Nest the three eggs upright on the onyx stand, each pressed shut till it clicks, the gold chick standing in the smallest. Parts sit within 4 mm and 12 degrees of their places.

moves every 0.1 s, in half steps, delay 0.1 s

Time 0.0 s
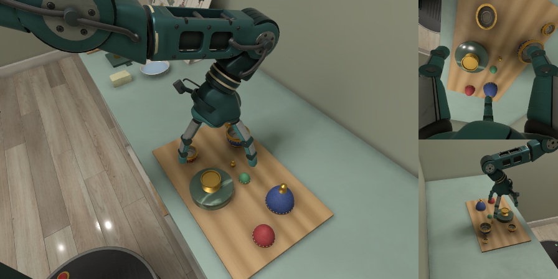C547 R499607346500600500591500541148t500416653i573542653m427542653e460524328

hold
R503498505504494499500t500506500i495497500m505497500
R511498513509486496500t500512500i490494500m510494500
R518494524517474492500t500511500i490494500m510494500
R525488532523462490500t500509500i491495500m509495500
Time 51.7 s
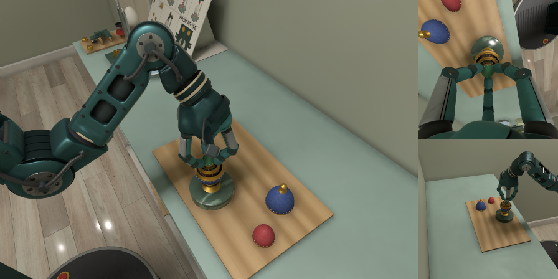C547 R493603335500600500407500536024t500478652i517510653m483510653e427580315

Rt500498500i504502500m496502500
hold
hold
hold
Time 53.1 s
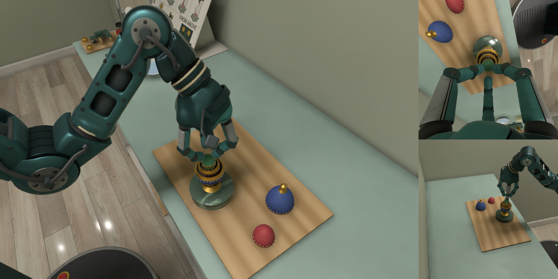C547 R493597334500600500407500536016t500483651i514508651m486508651e430579316

Rt500505500i496498500m504498500
Rt500506500i495497500m504497500
R500502500t500505500m504498500
Rt500505500i495497500m504498500
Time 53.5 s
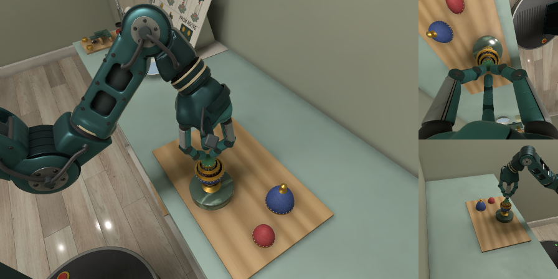C547 R493597334500600500407500536008t500488653i511506653m489506652e430578317

Rt500505500i495497500m504497500
Rt500505500m504497500
Rt500503498i496498498m503498498
R500502500t500506497i493496496m506496496
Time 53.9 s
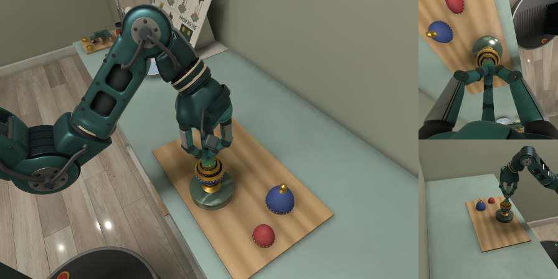C547 R493597334500600500407500536000t500492654i507504654m492504654e430578317

R500504500t500506497m507496496
R500508500
R500510500
R500512500
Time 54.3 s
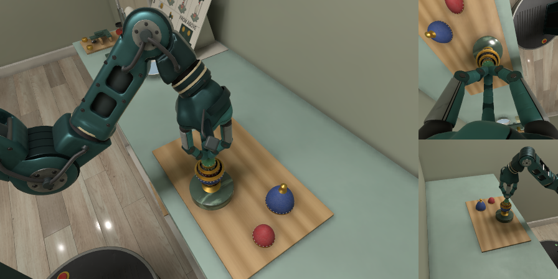C547 R494598334500600500407500535000t500493653i507504653m493504653e429579316

R500512500
R500512500t500507497i491495496m508496496
R498516499t500508496i490494495m509495495
R498518499
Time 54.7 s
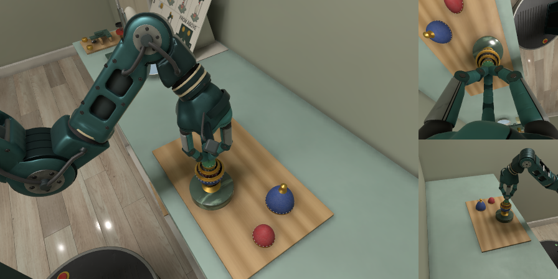C547 R493600334500600500407500536000t500493653i507504653m493504653e429579316

R500520500
R500522500
R500524500
R498524499
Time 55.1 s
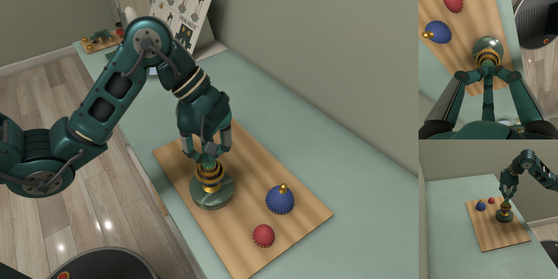C547 R493601334501600500407501536000t500493653i506504653m493504653e428579316

R498524499
hold
hold
hold
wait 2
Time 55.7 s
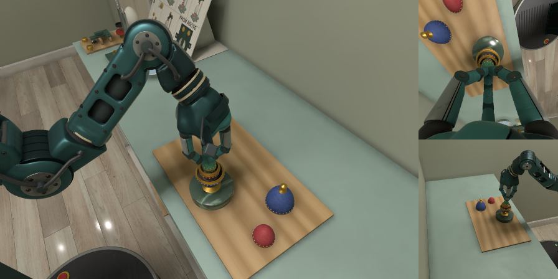C547 R493602334501600500407501536000t500493653i506504653m493504653e427580315

R500520500
hold
R500522500
hold
hold
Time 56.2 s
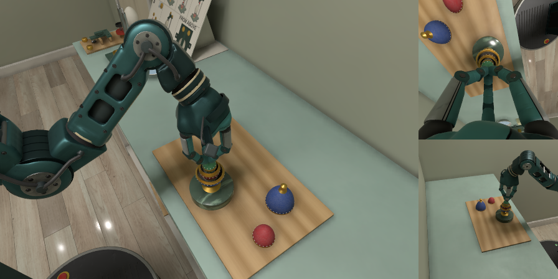C547 R493602334501600500407501536000t500493653i506504653m493504653e427580315

hold
hold
hold
R498528499
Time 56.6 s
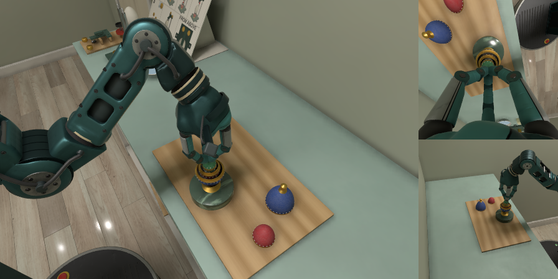C547 R493601334502600500407501536000t500493653i506504653m493504653e428580315

R498530499
hold
hold
R498524499
R500518500
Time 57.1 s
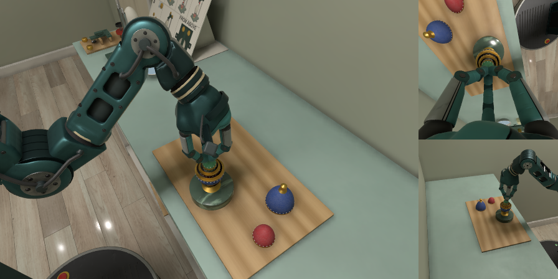C547 R493601334502600500407502536000t500493653i506504653m493504653e428580316

R500512500
R498508499i491495495
R500504500t500499499i499499498m501499498
R500498500t500483500i514508500m487508500
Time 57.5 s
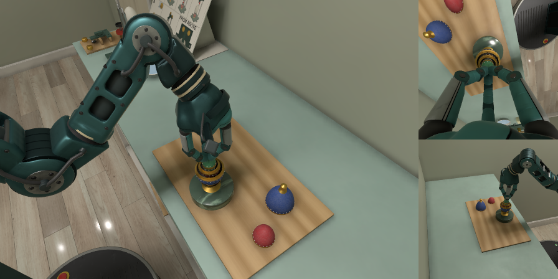C547 R493600334500600500407500536000t500493653i506504653m493504653e428579316

R500494500t500477500i523513500m477513500
R502486499t500473500i523513500m478513501
R509482490t500482499
R520482480t500492500m493504500
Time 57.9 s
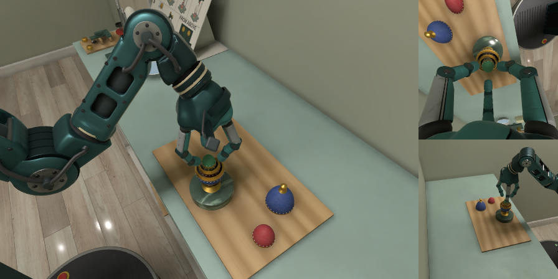C547 R494598334500600500407500535045t500468653i526515653m473515653e429579316

R535494464t500498500
R549508451t500501500
R558522439
R561530436
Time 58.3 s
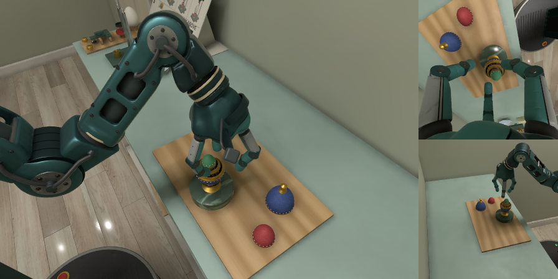C547 R501597326500600500407500535055t500464653i531518653m469518653e433577314

R561540436
R560544440
R555552442
R549556449
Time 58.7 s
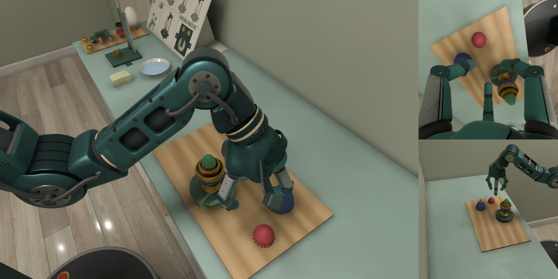C547 R514606313499600500407499536055t500464653i531518653m469518653e438575308

R538554460
R526548474
R512540487
R505530495
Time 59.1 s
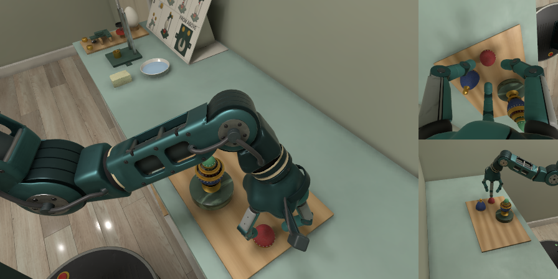C547 R521616306499600500407499536055t500464653i531518653m469518653e441574305

hold
R500506500
R500500500
hold
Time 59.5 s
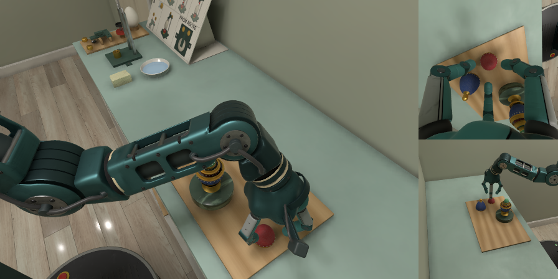C547 R521619305500600500407500536055t500464653i531518653m469518653e440575304

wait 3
R500510500
R498520501
R496536501
R498542501
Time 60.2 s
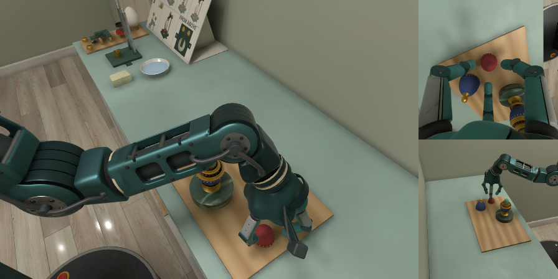C547 R521621305500600500407500536055t500464653i531518653m469518653e440575304

R500542500
R500534500t500503500i497499500m503498500
R500524500t500505500i496497500m505497500
R500514500t500505500
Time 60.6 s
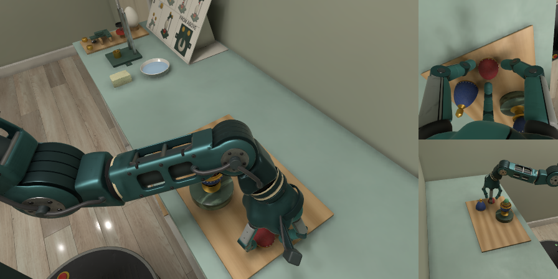C547 R521629306500600500407500536054t500465652i531518653m469518653e439576304

Rt500502500i499499500m501499500
Rt500502499i497498499m503498499
Rt500502500i498499500m502499500
Rt500501500m502499500
Rt500501500i498499500m502499500
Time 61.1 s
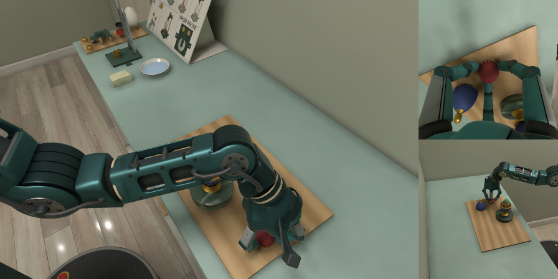C547 R521631306500600500407500536042t500471652i526515652m475515652e439576304

Rt500503500i497498500m502499500
Rt500502499i498499499m503498499
Rt500501500
Rt500501500i498499499
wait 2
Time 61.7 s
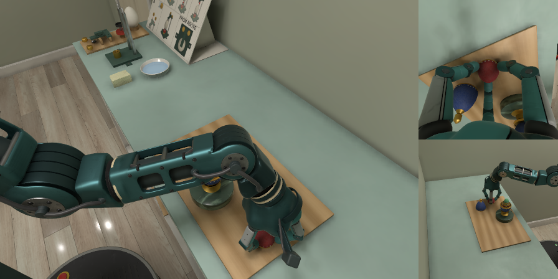C547 R521631306500600500407500536040t500472652i525514652m476514652e439576304

hold
R499494502
R498484501
R495468505t500502499
R489450511
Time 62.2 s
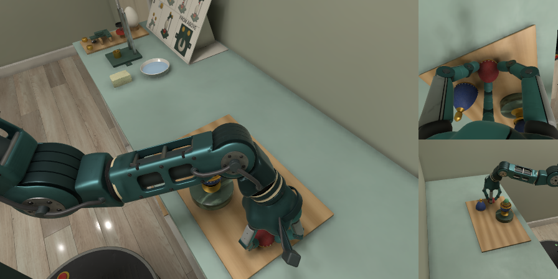C547 R521629306500600500407500536039t500472652i524514652m476514652e439576304

R479432523
R468420535
R456414546t500501500
R450414553
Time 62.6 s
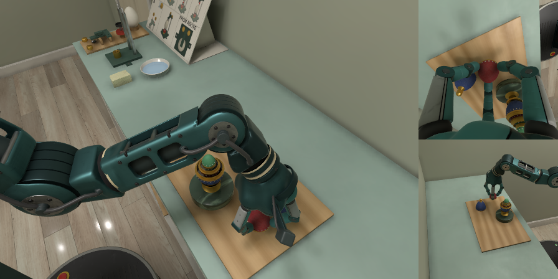C547 R517617310500600500407500536039t500472652i524514652m476514652e437576306

R444420560
R439428564
R439442566
R442454563
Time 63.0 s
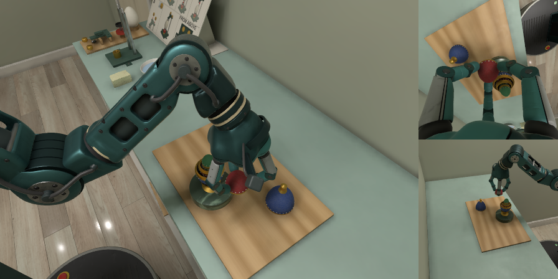C547 R506600322501600500407501536039t500472652i524514652m476514652e435577311

R450476555
R459496545
R474514526
R488520513
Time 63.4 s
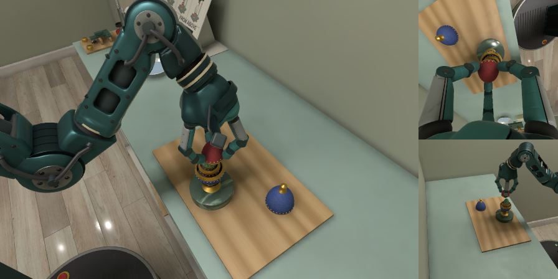C547 R495594333500600499407501536039t500472652i524514652m476514652e432577317

R497514503
hold
hold
hold
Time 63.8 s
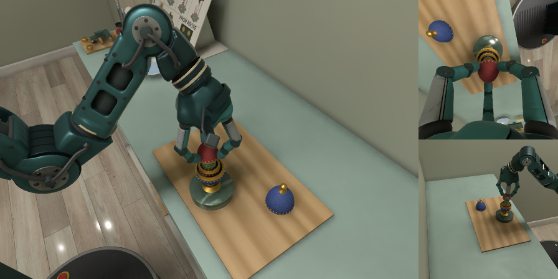C547 R494597335500600500407500536039t500472652i524514652m476514652e430578317

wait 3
R502512499
R502522499
R501532498
R500532500
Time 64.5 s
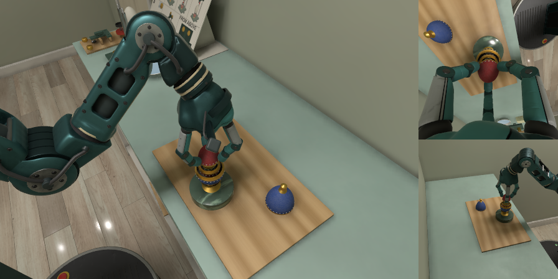C547 R494600335500600500407500536039t500472652i524514652m476514652e429579316

R500526500
R500514500i499499500m502500500
Ri499500500m501500500
Rt500499500i501500500m499500500
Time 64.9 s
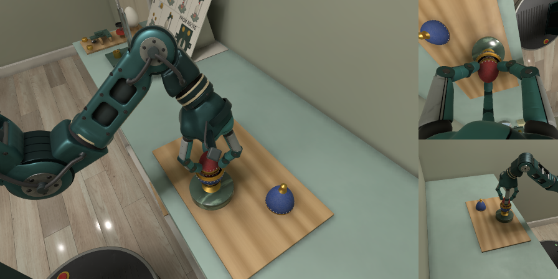C547 R494604335500600500407500536039t500472652i524514652m476514652e427580315

Rt500498500i501501500m499501500
Rt500497500i502501500m498501500
Rt500497500i503502500m497502500
Rt500497500i502501500
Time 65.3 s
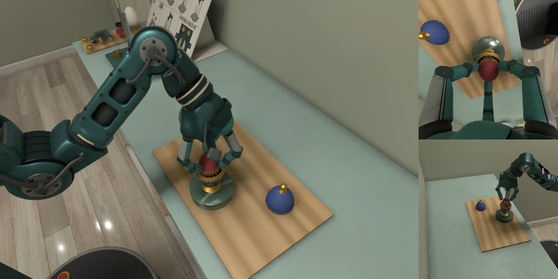C547 R494604335500600500407500536043t500470652i526515652m475515652e427580315

hold
hold
Ri501500500
hold
Rm499500500
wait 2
R500488500
R500474500t500503500i498499500m503499500
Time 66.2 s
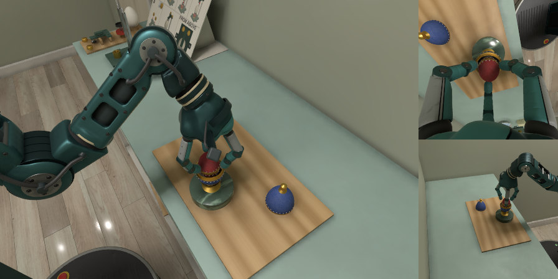C547 R494604335500600500407500536048t500468652i528516652m472516653e427580315

R500464500t500508500i493496500m507496500
R498466499t500512500i490494500m510494500
R498472499t500512500i490494500m511494500
R498480499t500512500i490494500m511494500
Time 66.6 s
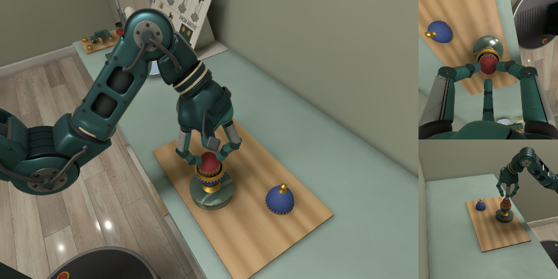C547 R494598334500600500407500535031t500477652i521512652m479512653e429579316

R500490500t500502499i498499499m503498499
Rt500505498i493496497m507496497
Rt500504500i497498500m504498500
R500502500t500503501i498499501m503498501
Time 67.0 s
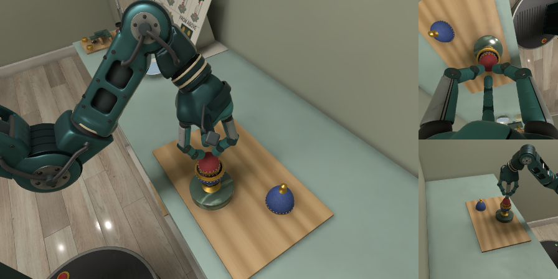C547 R494596335500600500407500536014t500484651i514508651m487508651e431578317

R500504500t500502501i499499501m502499501
R498508499t500504500i497498500m504498500
R498508499t500505500i496498500m505497500
R500508500t500505500
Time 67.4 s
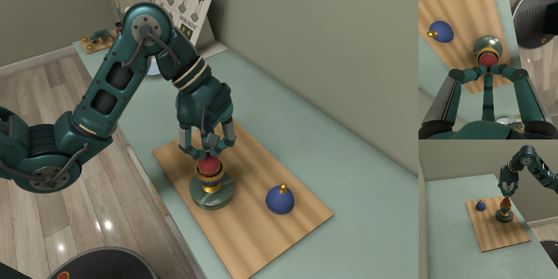C547 R494597334500600500407500536007t500489652i511507652m490506652e430578317

R500510500t500504500i496498500m505497500
R500512500t500505500i496498500
R500514500i496498500m501499499
R498518499t500502499i498499499m503498498
